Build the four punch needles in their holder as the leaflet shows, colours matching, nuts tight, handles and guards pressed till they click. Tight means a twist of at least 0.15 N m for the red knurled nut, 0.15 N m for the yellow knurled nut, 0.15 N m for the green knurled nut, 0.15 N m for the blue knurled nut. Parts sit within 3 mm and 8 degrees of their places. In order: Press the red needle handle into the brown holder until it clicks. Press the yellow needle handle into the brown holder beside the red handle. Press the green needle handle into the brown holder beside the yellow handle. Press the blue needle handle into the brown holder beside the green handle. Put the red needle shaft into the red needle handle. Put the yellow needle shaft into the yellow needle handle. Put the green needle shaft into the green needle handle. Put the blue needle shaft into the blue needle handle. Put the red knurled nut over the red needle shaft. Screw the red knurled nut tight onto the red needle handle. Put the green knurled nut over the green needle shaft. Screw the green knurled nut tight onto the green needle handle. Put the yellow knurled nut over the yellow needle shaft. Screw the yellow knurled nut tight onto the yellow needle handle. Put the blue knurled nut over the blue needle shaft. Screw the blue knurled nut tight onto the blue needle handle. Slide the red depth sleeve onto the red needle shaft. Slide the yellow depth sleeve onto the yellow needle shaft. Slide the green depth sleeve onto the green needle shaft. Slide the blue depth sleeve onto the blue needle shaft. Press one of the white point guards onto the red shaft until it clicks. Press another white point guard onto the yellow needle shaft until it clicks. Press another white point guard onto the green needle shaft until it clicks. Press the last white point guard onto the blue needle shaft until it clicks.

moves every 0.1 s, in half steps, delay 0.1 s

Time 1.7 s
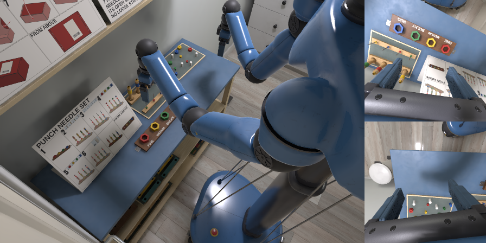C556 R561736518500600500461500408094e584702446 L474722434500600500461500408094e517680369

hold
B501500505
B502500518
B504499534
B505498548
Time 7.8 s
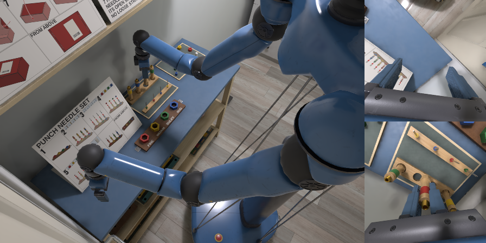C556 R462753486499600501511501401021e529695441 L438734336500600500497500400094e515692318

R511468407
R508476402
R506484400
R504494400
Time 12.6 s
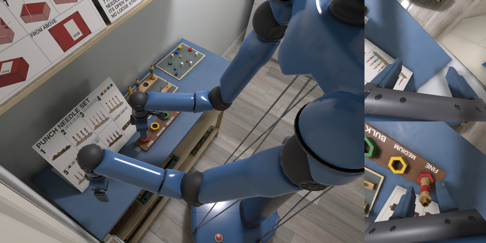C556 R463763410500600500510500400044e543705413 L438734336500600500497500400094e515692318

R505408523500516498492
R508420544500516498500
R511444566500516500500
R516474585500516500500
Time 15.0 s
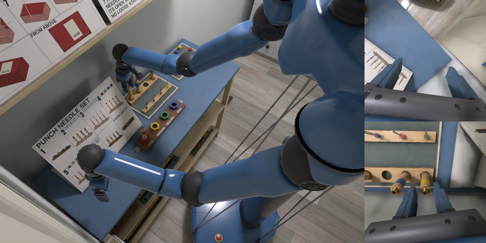C556 R441761471500600500459500409036e512684439 L438734336500600500497500400094e515692318

R502530500
R500516500
R500504500
hold
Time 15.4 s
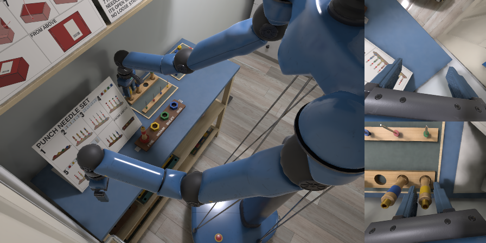C556 R441768471500600500459500409036e510682440 L438734336500600500497500400094e515692318

R500498500500500500464
hold
hold
hold
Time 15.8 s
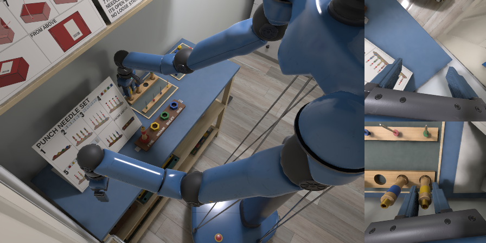C556 R441768471500600500459500409023e510682440 L438734336500600500497500400094e515692318

hold
hold
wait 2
R500474500
R504448499
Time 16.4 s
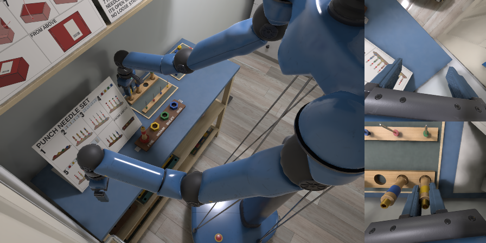C556 R441767471500600500459500409021e510682440 L438734336500600500497500400094e515692318

R525440493
R546438486
R560436476
R567438467
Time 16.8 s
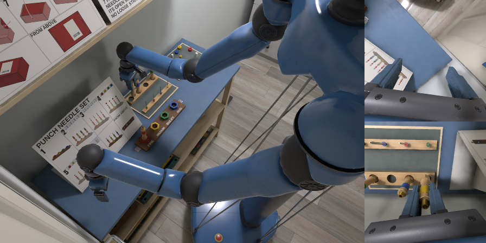C556 R448754469499600501459500409021e519690436 L438735336500600500497500400094e515692318

R567450453
R565464439
R561484426
R556502417
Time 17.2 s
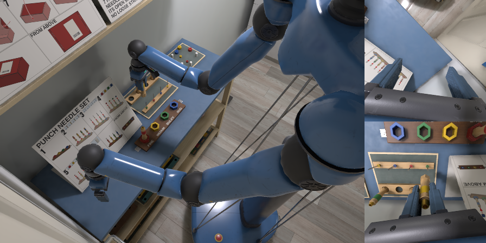C556 R462743458499600501459500409021e533700428 L438734336500600500497500400094e515692318

R547518414
R538532415498498500500
R532548420
R525556427
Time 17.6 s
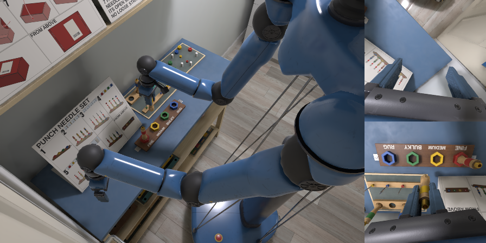C556 R471749439500600500459500409021e546705420 L438734335500600500497500400094e515692318

R517552440
R510542457
R505524479
hold
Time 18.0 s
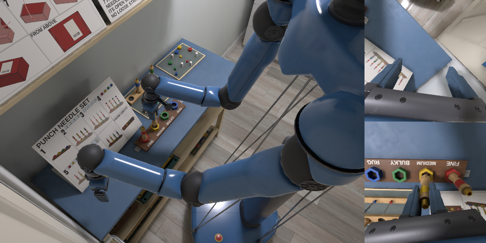C556 R475759427500600500460500409021e553707416 L438734336500600500497500400094e515692318

R500500500
hold
hold
R500506500
R498516498
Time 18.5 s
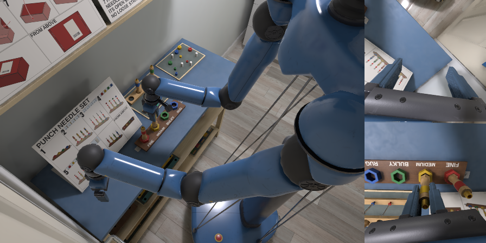C556 R475760427500600500459500409021e554707416 L438734336500600500497500400094e515692318

R498522498
R500526500
R500526500
R500522500
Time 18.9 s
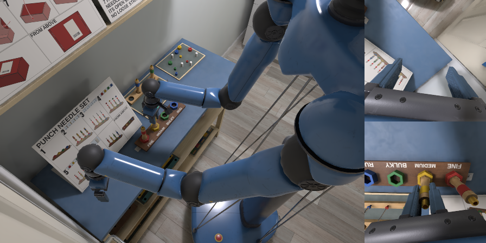C556 R474765427500600500459500409021e554707416 L438734336500600500497500400094e515692318

R500516500
R502520500
hold
hold
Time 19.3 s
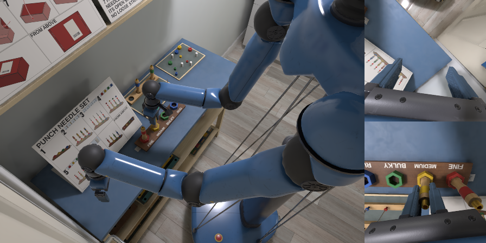C556 R474767427499600500460500409021e553707416 L439734335500600500497500400094e515692318

R500512500
R502504498
R502498498
R500492498
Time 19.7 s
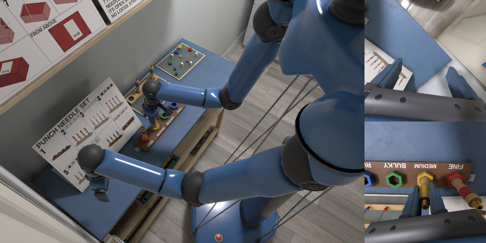C556 R474767427499600500460500409021e554707416 L438735336500600500497500400094e515692318

R500490498
hold
hold
R500490500500500500523
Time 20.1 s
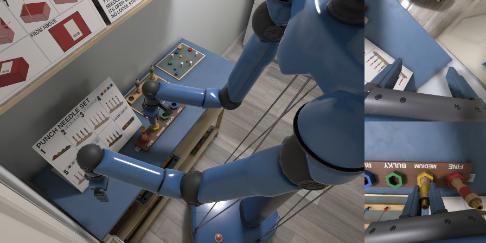C556 R474767427500600500460500408021e554707416 L438734336500600500497500400094e514692318

hold
hold
hold
R504496499
hold
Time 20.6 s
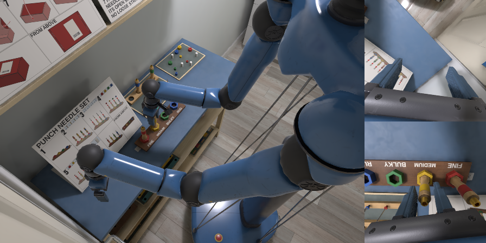C556 R474765427499600500460500408043e554707416 L438734336500600500497500400094e515692318

hold
hold
R502472500
R502442500500498500500
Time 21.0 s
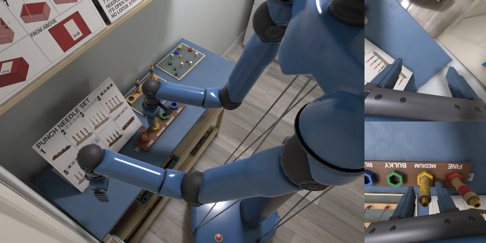C556 R474766427500600500460500408044e554707416 L438734336500600500497500400094e515692318

R499420508500496500500
R497412518500496498500
R493428535500496498500
R488454553500496500500
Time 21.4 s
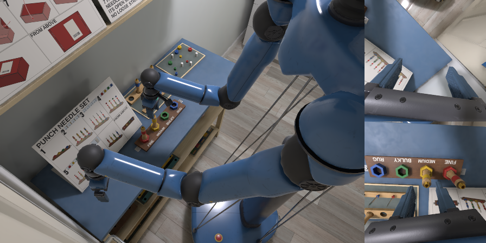C556 R474749429500600500462500408044e552706416 L438734335500600500497500400094e515692318

R485484575500496500500
R483506589500496498500
R484514597500496498500
R484514599500494500500
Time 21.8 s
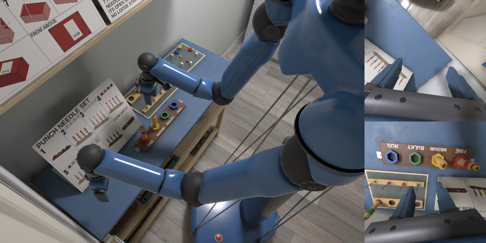C556 R471744444500600500465500406044e545705421 L438734336500600500497500400094e515692318

R484512599
R486510601502496500500
R488508601502494500500
R490508602502494500500
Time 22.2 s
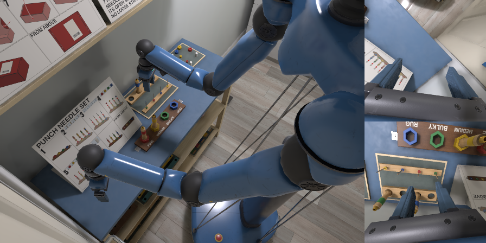C556 R468747466500600499468499405044e538701430 L438734336500600500497500400094e515692318

R490508602502496500500
R492508600502496502500
R498510601502494502500
R502512597
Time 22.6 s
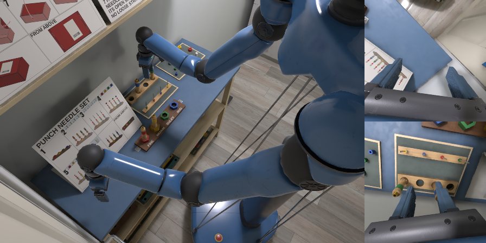C556 R466749489500600500472500404044e530695442 L438734336500600500497500400094e515692318

R507514580502496500500
R510516556
R508510527
hold
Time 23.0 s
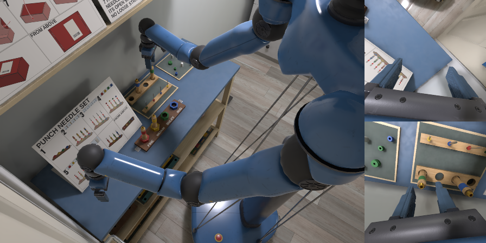C556 R467753507500600500475500403044e526688453 L438734336500600500497500400094e515692318

hold
hold
hold
hold
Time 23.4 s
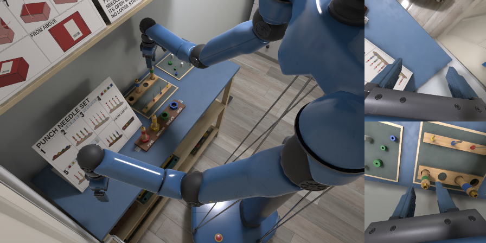C556 R468753508500600500475500403044e526688453 L438734335500600500497500400094e515692318

R500520502
R500540502
R498550500
R498554500
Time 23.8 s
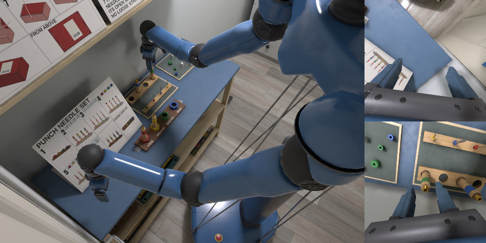C556 R468758508500600500475500403044e526687454 L438734336500600500497500400094e515692318

R500546498
R500530500500500500500
R502514500
R502504500
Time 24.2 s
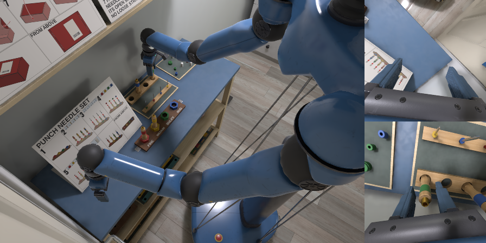C556 R467768508500600500475500403044e523684456 L438734336500600500497500400094e515692318

hold
R500498500500500500460
R500498500500500500460
R500498500500500500460
hold
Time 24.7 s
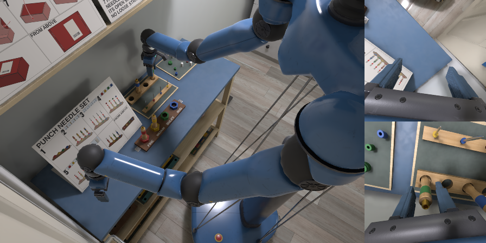C556 R468768508500600500475500403044e523684456 L438734336500600500497500400094e515692318

R500500500500500500466
hold
hold
hold
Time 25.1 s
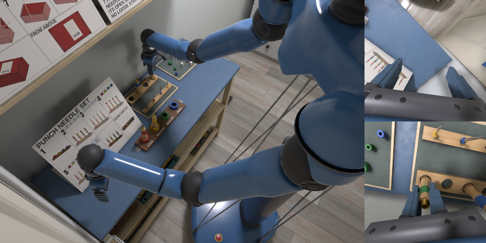C556 R468768508500600500475500403021e523684456 L438734336500600500497500400094e515692318

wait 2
R500474500
R501450496
R508438473
R516434446
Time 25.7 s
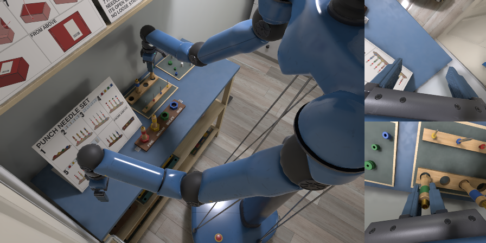C556 R468761507500600500475500403021e525686454 L438735336500600500497500400094e515692318

R523434426
R526438417
R527454409
R530472403
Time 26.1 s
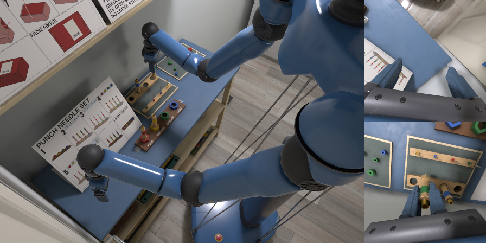C556 R472747491499600501475501403021e534696442 L438734335500600500497500400094e515692318

R532492400
R532510400498498500500
R534528402
R534538406
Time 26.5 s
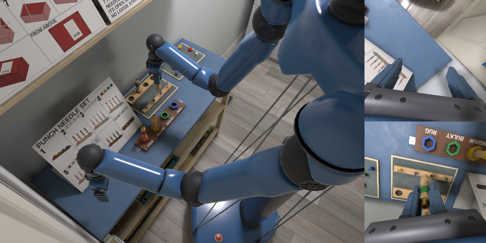C556 R479746469500600501476500403021e544704429 L438734336500600500497500400094e515692318

R531544407
R527548411
R518542428
R512532447
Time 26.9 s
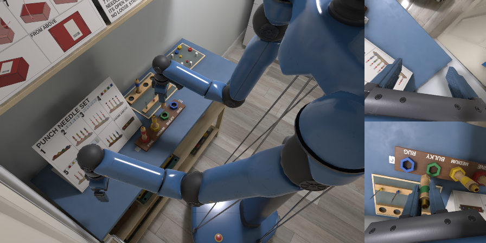C556 R485756448500600500476500403021e557707418 L438734336500600500497500400094e515692318

R506518471
hold
R500500500
hold
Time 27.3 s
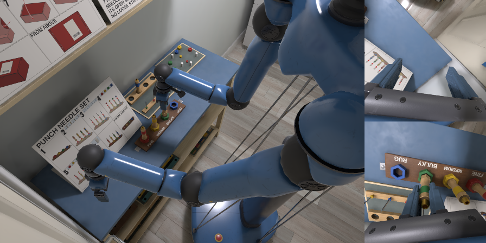C556 R486760443500600500476500403021e561708416 L438734336500600500497500400094e515692318

R500500500
R500508500
R500518500
R500524500
R500526500
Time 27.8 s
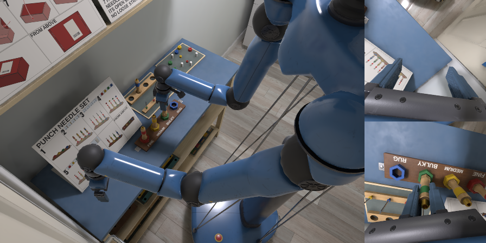C556 R486762443500600500476500403021e561708416 L438734336500600500497500400094e515692318

R500522500
R500518500
R500518500
R502520500
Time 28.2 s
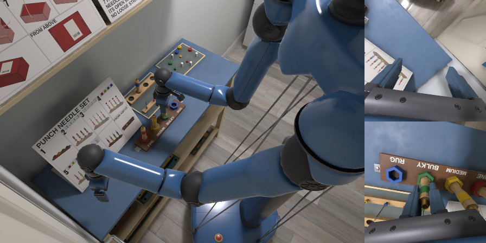C556 R486766443500600500476500403021e561708416 L438734336500600500497500400094e515692318

R502520500
hold
R502512500
R502506500
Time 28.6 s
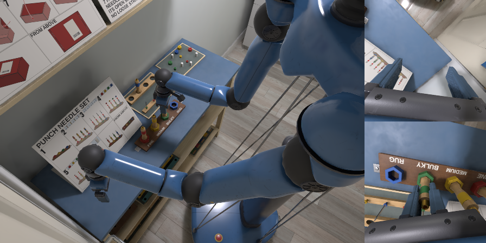C556 R486767443499600500475500403021e561708416 L439734335500600500497500400094e515692318

R502498500
R502492500
hold
hold
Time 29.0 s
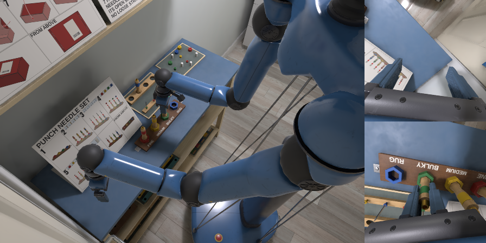C556 R486767443499600500475500403021e562708416 L438735336500600500497500400094e515692318

L502498498
hold
R502490500500500498523
hold
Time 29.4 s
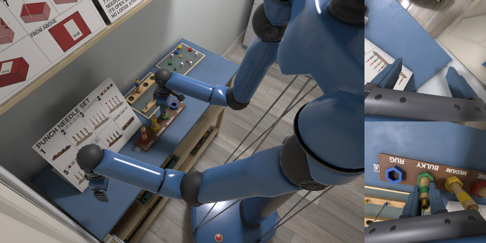C556 R486767443500600500475500403021e562708416 L438734336500600500497500400094e514692318

hold
hold
R502492500
hold
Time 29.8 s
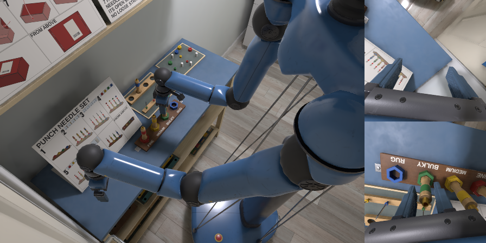C556 R486765443500600500475500403043e561708416 L438734336500600500497500400094e514692318

R500502500
hold
hold
hold
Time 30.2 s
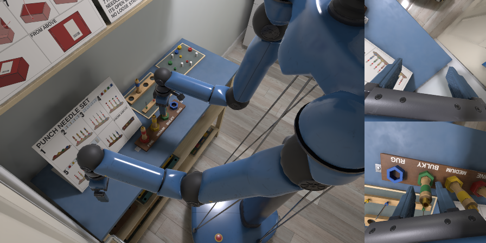C556 R486766443500600500475500403044e561708416 L438734336500600500497500400094e515692318

hold
hold
hold
R502470498
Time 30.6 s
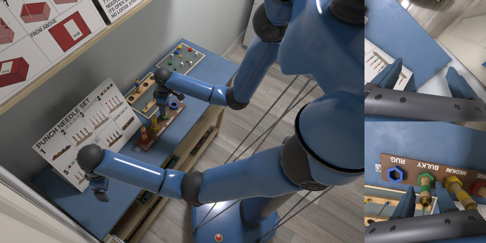C556 R486766443500600500475500403044e561708416 L438734335500600500497500400094e514692318

R502440498
R493424507
R479422519500498500500
R460440539
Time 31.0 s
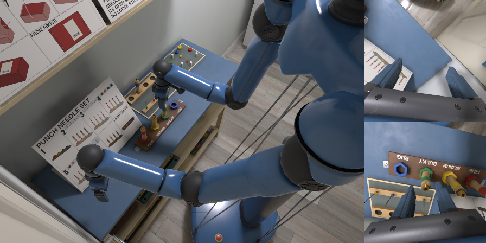C556 R485752444500600500476500403044e560708417 L438734335500600500497500400094e514692318

R446466555
R434486567
R427500574
R428506577
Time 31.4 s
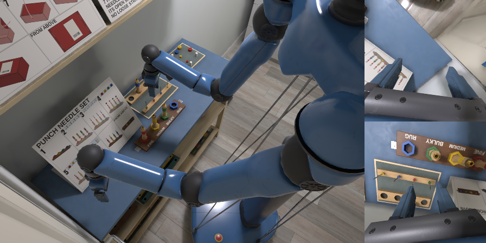C556 R472746457500600500476500403044e546705424 L438734335500600500497500400094e515692318

R430508577
R434516578
R439524576
R448524565502498502500
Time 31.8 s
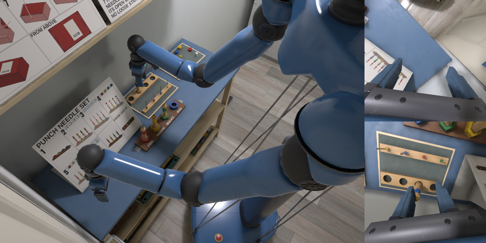C556 R457749475501600500476500403044e529696435 L438734335500600500497500400094e514692318

R461520547
R480510523
R495502505
hold
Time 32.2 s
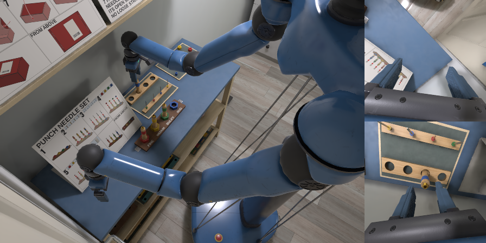C556 R450753483500600500477500403044e519688443 L438735336500600500497500400094e515692318

hold
hold
hold
R498522502
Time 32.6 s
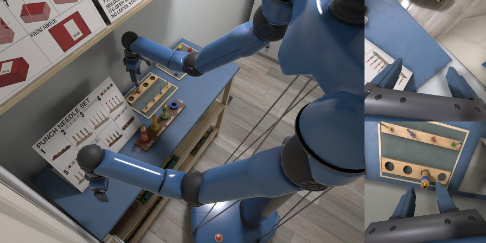C556 R450753483500600500477500403044e519688442 L438734335500600500497500400094e515692318

R498542502
R500552502
R500552500
R502544500
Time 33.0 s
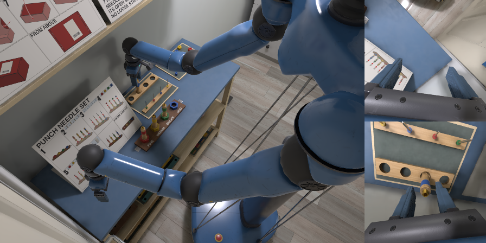C556 R450762484500600500477500403044e518687443 L438734336500600500497500400094e514692318

R500532500
R500516500
hold
hold
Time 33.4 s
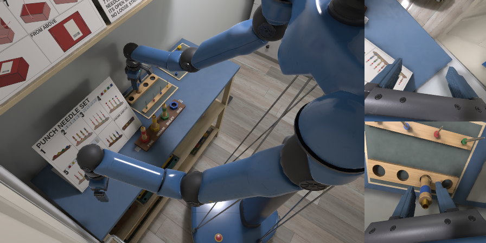C556 R450768484500600500477500403044e516685445 L438734336500600500497500400094e514692318

R500498500500500500460
R500500500500500500460
R500500500500500500460
hold
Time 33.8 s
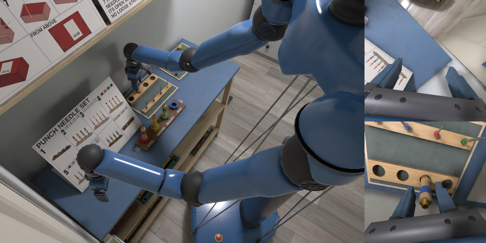C556 R450768484500600500477500403044e516685445 L438734335500600500497500400094e514692318

R502498500500500500462
hold
hold
hold
R500474500
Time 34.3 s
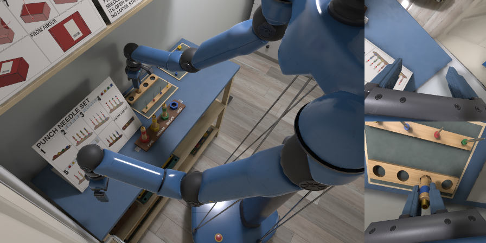C556 R450768484500600500477500403021e516685445 L438734336500600500497500400094e514692318

R502450498
R523440491
R549436481
R568434475
